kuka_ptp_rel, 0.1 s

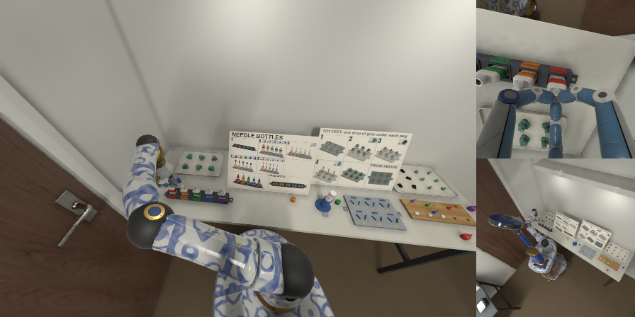R joints -73 70 -74 70 65 83 -45, 502 367 872, -1 0 -100, 61 79 -1, 8, tips 0 -11 133, 12 6 132, -11 7 132. Torso joints 484. Base. Camera 18 135 1508, 67 -14 -73, -20 -98 0

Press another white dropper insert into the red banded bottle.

PTP_REL {A1 -0.01, A2 0.08, A3 0.12, A4 0.11, A5 0.04, A6 -0.18, A7 -0.05}
GRIP(4.6)
SET_thumb({thumb_x 0.0, thumb_y -3.9, thumb_z 4.2})
SET_index({index_x 5.5, index_y 3.0, index_z 7.7})
SET_middle({middle_x -5.1, middle_y 2.2, middle_z 8.0})
